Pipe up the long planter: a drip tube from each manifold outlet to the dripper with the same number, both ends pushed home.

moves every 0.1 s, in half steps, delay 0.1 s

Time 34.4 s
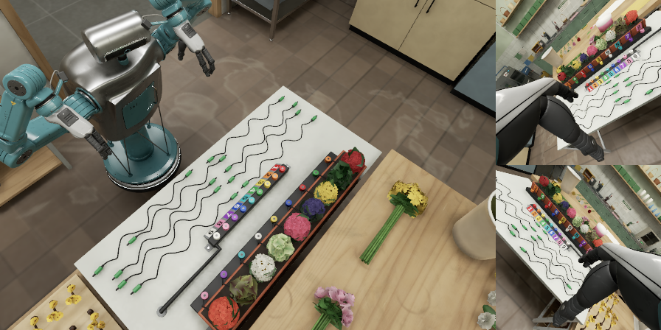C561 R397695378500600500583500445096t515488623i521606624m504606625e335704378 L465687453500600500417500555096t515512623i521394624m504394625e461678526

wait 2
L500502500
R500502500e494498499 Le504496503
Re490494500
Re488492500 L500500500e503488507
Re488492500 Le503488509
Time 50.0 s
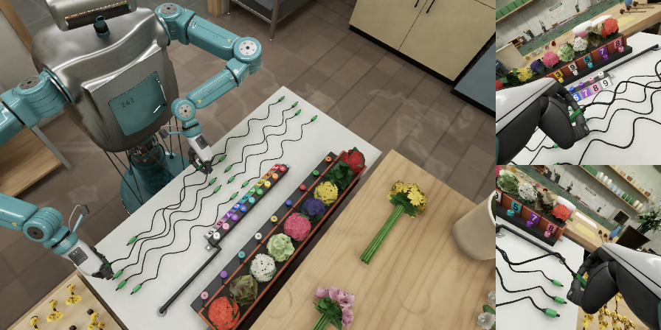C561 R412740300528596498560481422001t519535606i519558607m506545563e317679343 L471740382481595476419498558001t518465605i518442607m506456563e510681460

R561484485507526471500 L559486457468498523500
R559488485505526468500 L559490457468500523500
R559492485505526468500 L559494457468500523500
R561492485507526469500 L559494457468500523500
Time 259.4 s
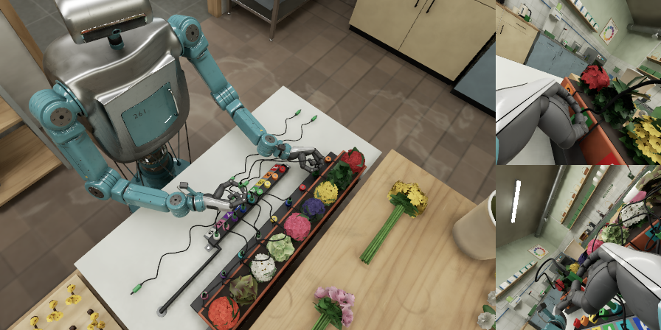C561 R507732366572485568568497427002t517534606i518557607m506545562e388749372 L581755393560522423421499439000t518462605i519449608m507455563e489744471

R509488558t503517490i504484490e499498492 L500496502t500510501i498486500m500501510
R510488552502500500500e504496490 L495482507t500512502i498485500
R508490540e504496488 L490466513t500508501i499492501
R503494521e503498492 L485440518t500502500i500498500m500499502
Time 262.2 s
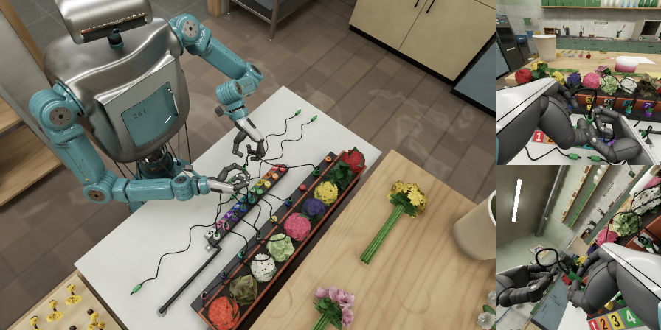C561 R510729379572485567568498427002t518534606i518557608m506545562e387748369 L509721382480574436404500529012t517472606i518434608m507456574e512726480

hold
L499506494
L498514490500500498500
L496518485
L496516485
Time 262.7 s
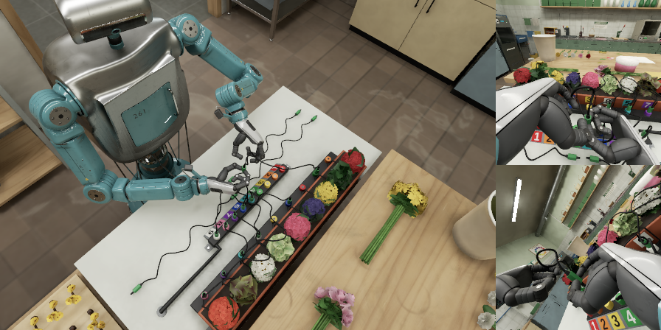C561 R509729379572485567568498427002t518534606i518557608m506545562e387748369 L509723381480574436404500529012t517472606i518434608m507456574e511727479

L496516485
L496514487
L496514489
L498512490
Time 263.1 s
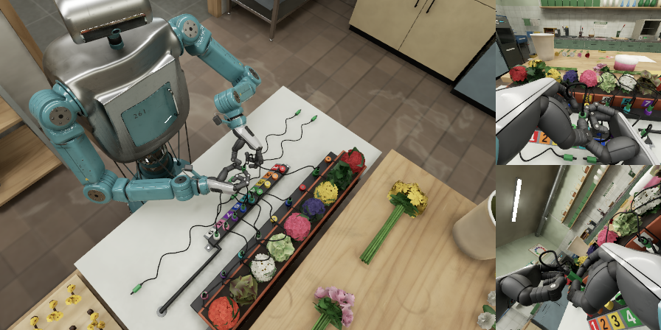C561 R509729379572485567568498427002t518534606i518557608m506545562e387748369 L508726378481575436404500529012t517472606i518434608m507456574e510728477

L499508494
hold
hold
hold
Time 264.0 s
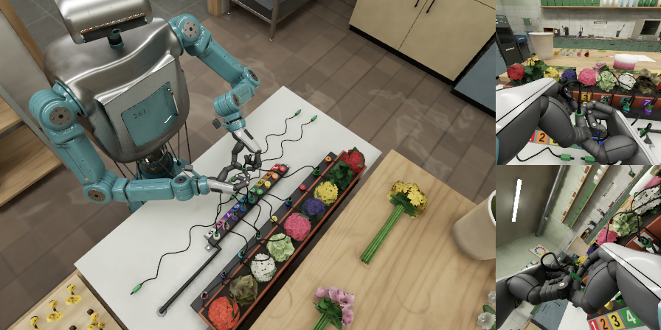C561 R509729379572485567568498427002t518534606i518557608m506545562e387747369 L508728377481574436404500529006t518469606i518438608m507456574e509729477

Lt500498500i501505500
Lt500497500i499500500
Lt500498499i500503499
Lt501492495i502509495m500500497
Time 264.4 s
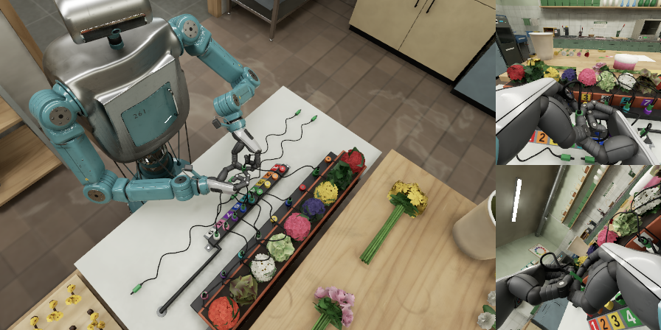C561 R509729379572485567568498427002t518534606i518557608m506545562e387747369 L508728377481574436404500529003t518467607i518441608m507456574e509729477

Lt501486492i503515491
Lt502485492i503515491m500500497
Lt501490495i502512494m500500497
Lt500493497i501509496m500500497
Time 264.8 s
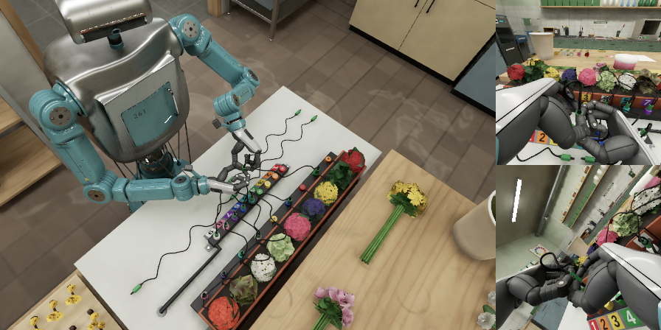C561 R509729379572485567568498427002t518534606i518557608m506545562e387748369 L508728377481575436404500529002t518466606i519442608m507456571e509729477

Lm500500497
Lt500490495i498510494m500500497
Lt501488494i501512493m500500497
Lt501492496i501509495m500500497
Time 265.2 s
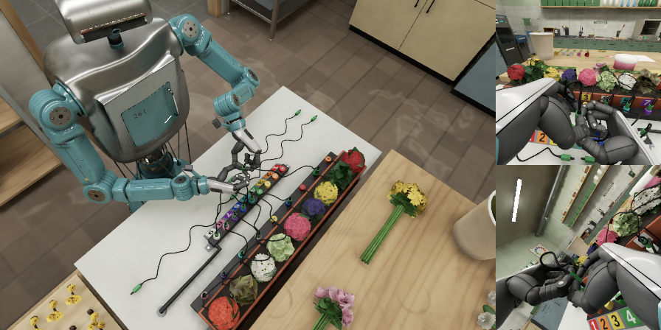C561 R509729379572485567568498427002t518534607i518557607m506545562e387748369 L508728377481574436404500529002t517466606i519443608m507456567e509729477

Lm500500497
Lt501490495i499510494m500500497
Lt501491496m500499498
Li501509495
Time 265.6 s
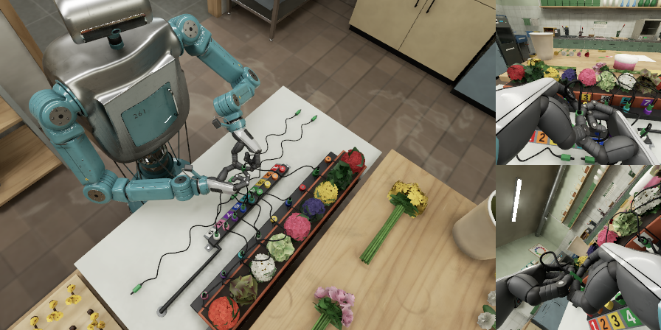C561 R509729379572485567568498427002t518534607i519557607m506545562e387748369 L508728377481574436404500529002t518466606i519443609m507456564e509729477

Rt501513493i502489494 Lm500499499
Rt500504498i500496498
Rt500499500i500501500
Rt500498500
Rt500498500i500502500 Li501510494
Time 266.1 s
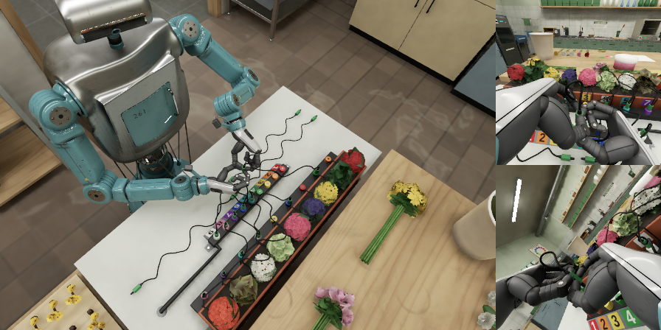C561 R509729379572485567568498427003t518534607i518557607m506545562e387748369 L508728377481574436404500529002t518466606i520443609m507455562e509729477

Rt500497500i499503500 Li501509495
Rt500494500i499508500m500499502
Rt500493501m500498506
Rt500496500m500498507
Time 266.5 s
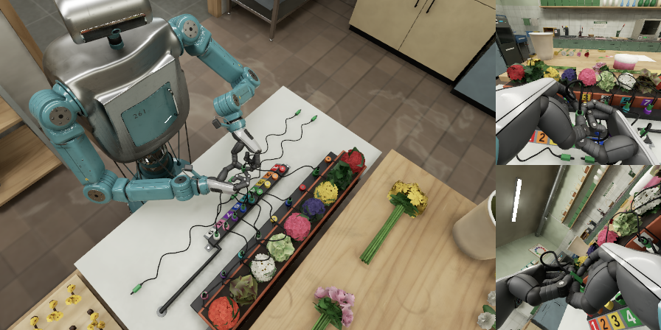C561 R509729379572485567568498427008t518530607i518561607m506545563e387748369 L508728377481575436404500529002t518466606i520443609m507455562e509729477

Rt500501500m500499507
R496502497m500500506
R486506488
R472512471
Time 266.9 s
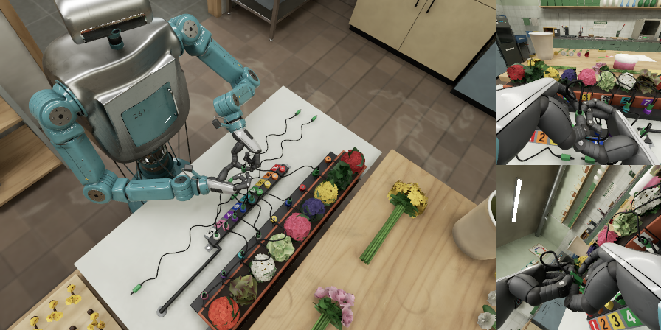C561 R509729379572485567568498427012t518527607i517566607m506543571e387747369 L508728377481575436404500529002t518466606i520443609m507455562e509729477

R454518455498500502500m500500501
R445518447495502507500
R460512457490502513500e455486453 L504502499500498498500
R480498471488504512500e476488470 L509504497500494498500
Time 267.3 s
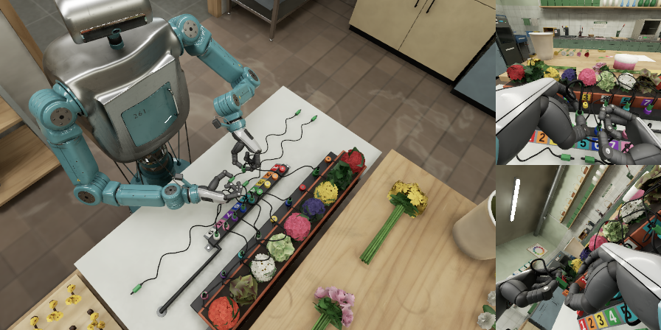C561 R501733370573488567567498426011t518528607i517566607m506543574e379747365 L508728377481574436404500529002t518466606i520443609m507455562e509729477

R491494480488504512500e491504509 L512506500500492500500
R491494480487506516500e502516537 L516510498500488500500
R492496474484508524500 L527516496498480500500
R494494471480510527500 L538524492496472499500
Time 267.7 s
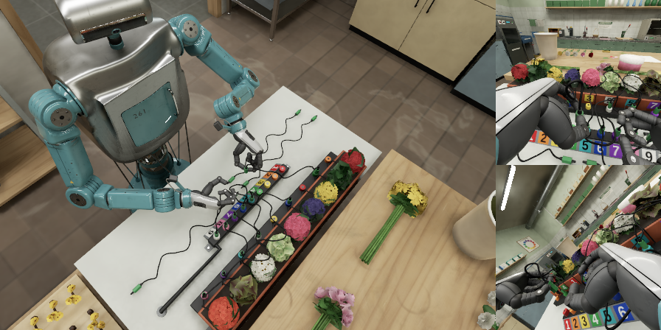C561 R497733365576502565565498424011t518528607i517566607m506543574e376748365 L510729376485575435403501524002t518466606i520443609m507455562e508730476

R498490473477512529500e522502512 L544534491496468499500
R500488476477512529500 L542542490498470500500
R500488476477510529500 L536554491498476500500e484514496
R499490478477510529500e527486470 L528560492498484500500e485514504
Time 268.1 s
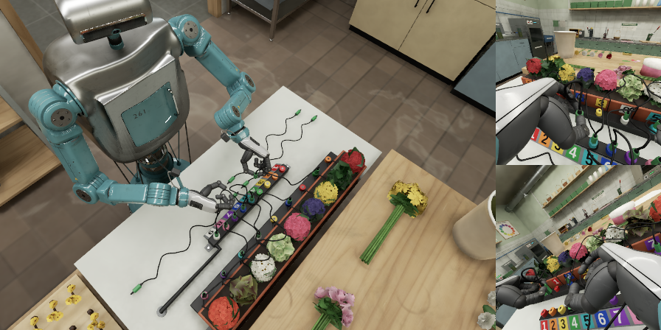C561 R497732359578527557559500419011t518528607i517566607m506543574e380749369 L519736374499573432400501503002t518466606i520443609m507455562e505733473

R501490480477510529500e525480459 L519560495e485514508
R501490478477510529500 L509556495e485512508
R501488478477510529500 L505548495500498500500e489510506
R501490480477510529500 L505534497
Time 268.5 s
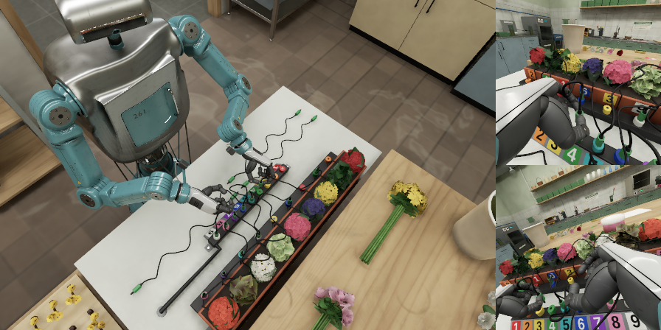C561 R497731354573552545553498415011t518528607i517566607m506543574e386745362 L524749373504573432400501495002t518466606i520443609m507455562e501736475

R503490480480510527500
R503490482482508526500 L500502500
R500492486485506520500
R500496490488504514500
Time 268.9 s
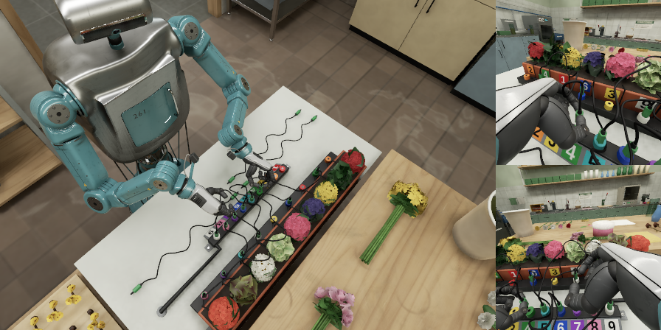C561 R497729349563571530548495412011t518528607i517566607m506543574e395740357 L524753372505573432400501495002t518466606i520443609m507455562e500737475

hold
hold
hold
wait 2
L500508500500500502500t501490495i500511494
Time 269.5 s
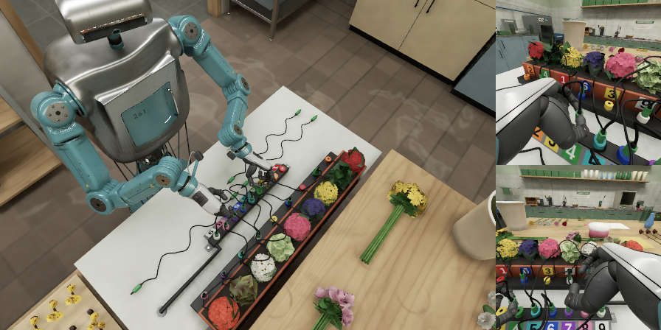C561 R496729347559577525546493412011t518528607i517566607m506543574e398739356 L524753372505573432400501495002t518466606i520443609m507455562e500737475

L498514500499502504500t501489494i501512493
L498516500t501488494
L500514500
L500514500
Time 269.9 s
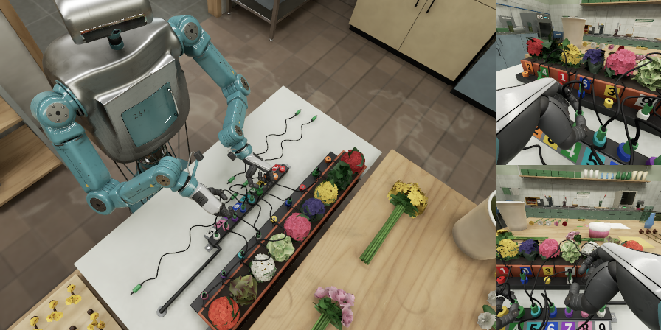C561 R496729347559576525547493412011t518528607i517566607m506543574e397739356 L524755372503573431400499495002t517466606i521443609m507455562e500737476

L500514502
L500518502t502486493i499514491
L502522502t503483491i500516489
L502518500t503481489i501518487
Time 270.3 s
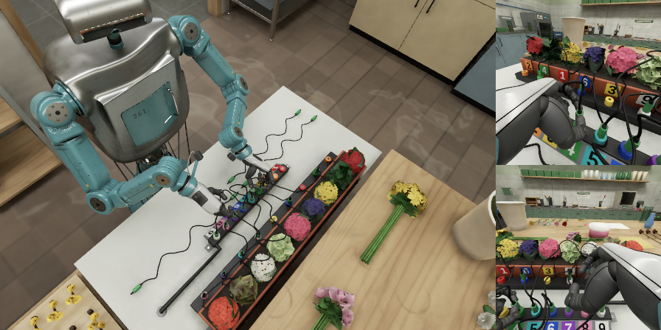C561 R496729347559576525547493412011t518528607i517566607m506543574e397739356 L524757373503572431400500496002t517466606i522443609m507455562e499738476

L500514502t503479487i503520485
Lt503477485i505522484
L498514502t503476484i505523483
hold
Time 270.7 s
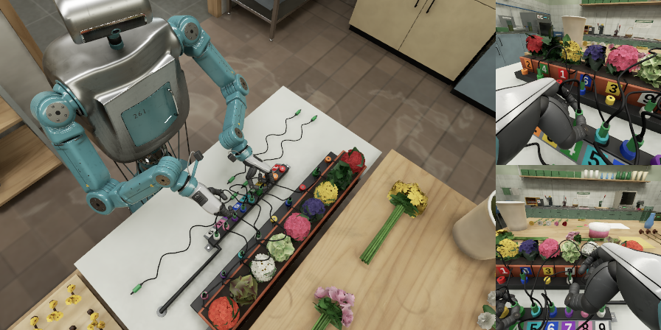C561 R496729347559576525547493412011t518528607i517566607m506543574e397739356 L525758373503572431400500495002t518466607i519443609m507455562e499738477

hold
L498510500t502478486i504521485m500500501
L500506500500500500500t501487493i502511492m500501505
Lt500499500i500498498m500503508
L500506500498500500500t500504501i499493499m500501508
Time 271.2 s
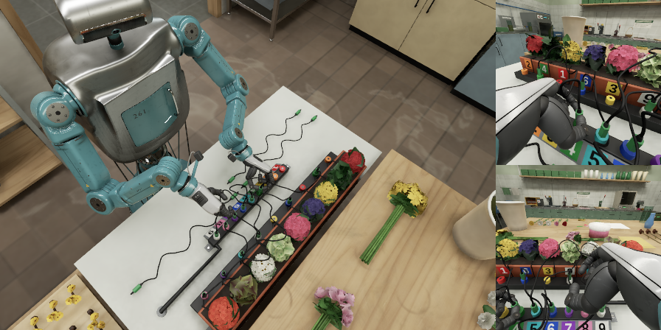C561 R496729347559576525547493412011t518528607i517566607m506543574e397739356 L524758373503572431400500496002t518466607i519443609m507456565e499738477

L500500500492500499500t499505501i498493499m500500506
L500494502486500498500t499505501i498494500m500499505
L500490502482500499500t499501499i499498500
L500490500480500499500
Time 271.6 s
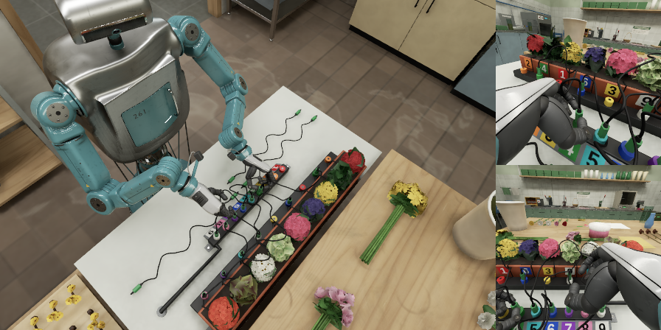C561 R496729347559576525547493412011t518528607i517566607m506543574e397739356 L524758372504567426400501496010t517471607i518435607m507456573e498739478

L500492500480500499500t500499499i500501500
L498492500482500499500e493504517
L498492500482500499500e494502515
L500492500482500499500
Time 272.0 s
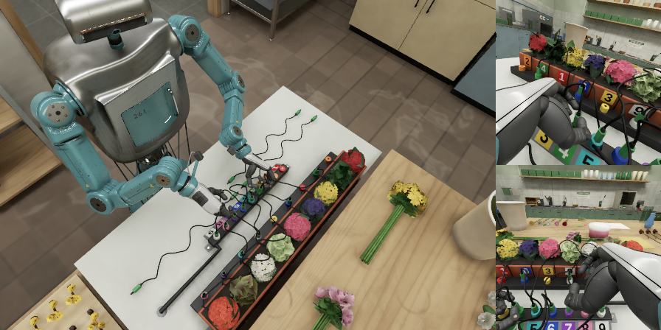C561 R496729347559576525547493412011t518528607i517566607m506543574e397739356 L524755372504556417400500495009t517470606i518436607m507456574e496741482

L500496502
L500498500496500499500
hold
hold
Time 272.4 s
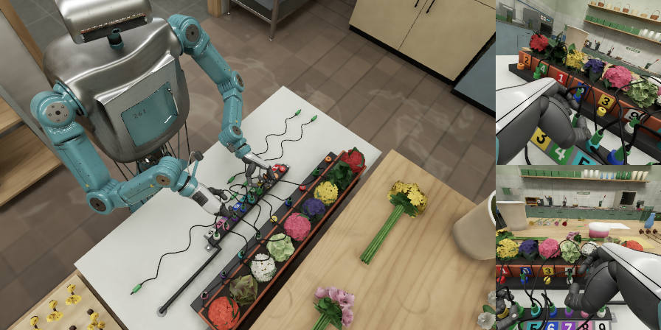C561 R496729347559576525547493412011t518528607i517566607m506543574e397738356 L524754372504550413400501496009t517470606i518436607m507456574e495741484

L502500502500498500500t500498500i500502500
L505500505500498502500t500496500i500505500
hold
Lt500497500i500505500
Lt500498500i500505500
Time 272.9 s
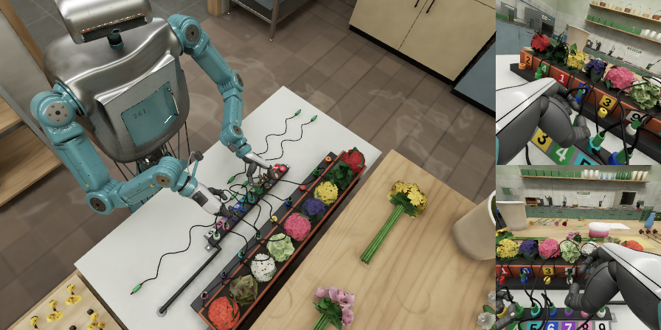C561 R496729347559576525547493412011t518528607i517566607m506543574e397738356 L525754373504550413400500495004t517467606i518439608m507456574e495741485

L498502500t500498500
L498506498t500498500i500505500
L496512497t500497500i500505500
L496520499i500502500
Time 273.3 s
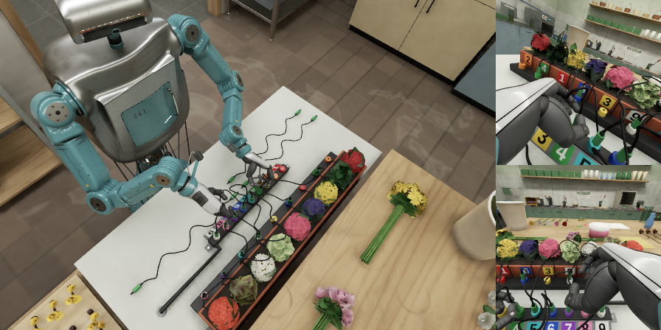C561 R496729347559576525547493412011t518528607i517566607m506543574e397738356 L525754372504550413400500495000t518464606i519444608m507456574e494741485

L498528502t500492495i502509494m500500498
L497534504t502482488i504518487m500500497
L497538504t503474481i506523482
L497532504m500500497
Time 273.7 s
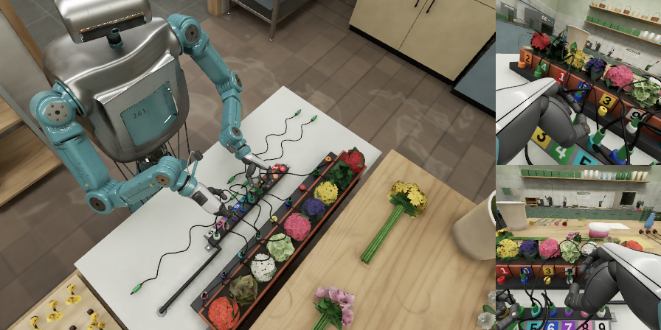C561 R496729347559576525547493412011t518528607i517566607m506543574e397738356 L524756372505549413400500495000t520465607i519446607m507456573e493742485

L495534503i505522484m500500497
Lm500500497
L495534505m500500497
hold
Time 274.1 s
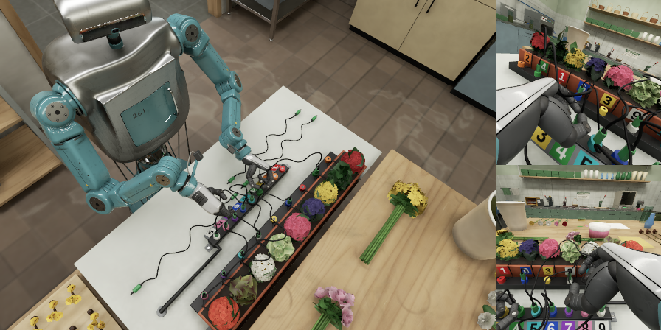C561 R496729347559576525547493412011t518528607i517566607m506543574e397738356 L525756372505548412400501495000t521464607i519446606m507456569e493742485

Lm500500497
L495532503
L495522503m500500497
L498508502e506498499
L500500500
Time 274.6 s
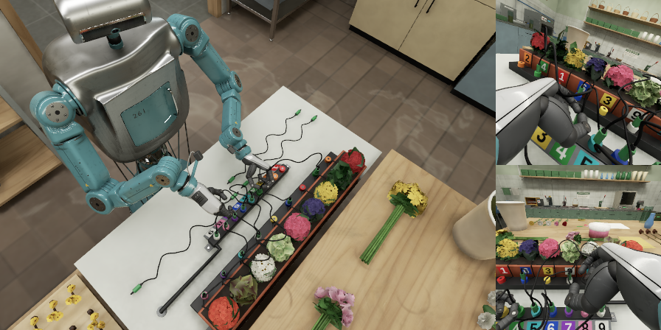C561 R496729347559576525546493412011t518528607i517566607m506543574e397739356 L525756372505549413400501495000t521464607i519446606m507456565e493742485

L500492500t501474480i505523483m500499498
hold
Lt501473479
L498496500
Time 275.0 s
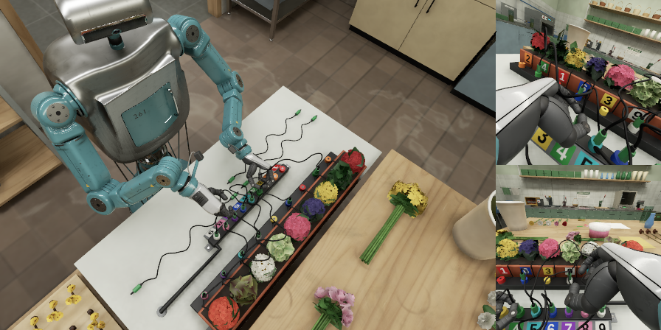C561 R496729347559576525547493412011t518528607i517566607m506543574e398739356 L525756372505550414400500495000t520464608i519448607m507455563e494742484

Lt502472478i506523482
R498502502500500502500 Lt502472479i505522483
R491502507495500507500 Lt500479485i503515489m500501503
R480504513490498513500 L500498500t498493493i500500497m500501504
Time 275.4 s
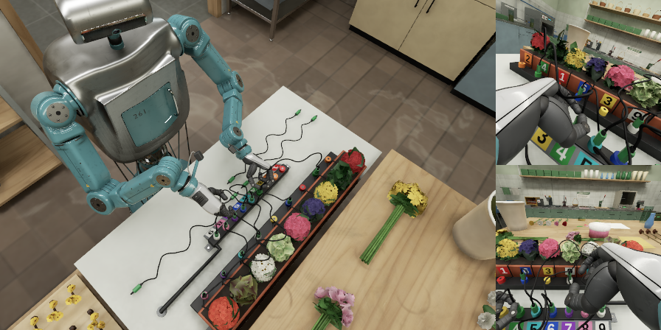C561 R496729347559577525547493412011t518528607i517566607m506543574e398739356 L525756372505550413400500495000t520464609i519448607m507455563e494742485

R471506518485494520500 L502498502500498500500t497506497i498488500m499501509
R469510519482494528500 L504496503t498509498i497483503m499500506
R471512518479494531500 L503482507t498510500i497483503
R471514518477492531500 L500462512t500505501i499494502m500500502
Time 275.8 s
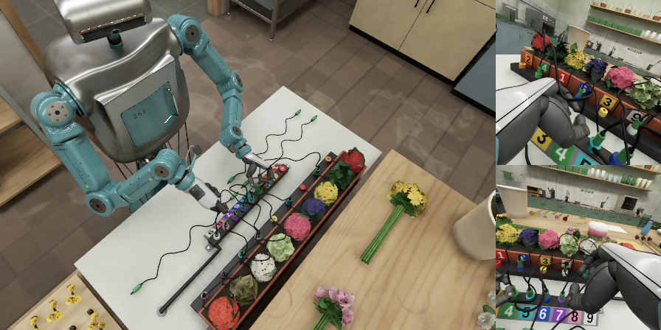C561 R490731350547586518550491414011t518528607i517566607m506543574e398737354 L525755372505549413400500494005t518468606i518439606m506457570e494742484

R474516514477492531500 L499436522t500501500i500500501m500500502e526482514
R476518512479494531500 L497418530502502500500m500500503e534474517
R480518511479494531500 L497420546509506497500t500499500e540466530
R482520509479492529500 L496434564517510495500i500501499e545458547
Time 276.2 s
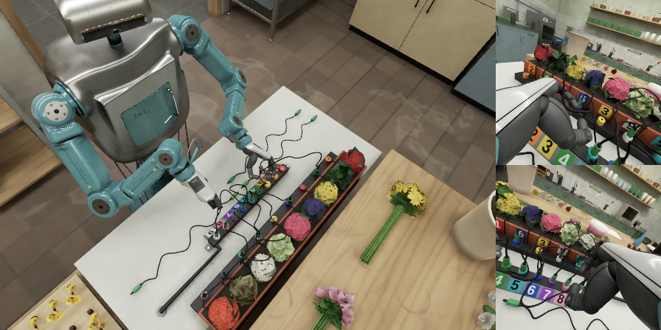C561 R484735353525597505557489418011t518528607i517566607m506543574e401734352 L525742377505550413400500494012t517472606i517434608m506456573e499738487

R483522507477492529500 L496460576526514492500
R485522506477494531500 L498482579530518490500
R489522506479494531500e523460469 L502498577532520491500
R491524507479492529500e527408427 L506504576532520491500
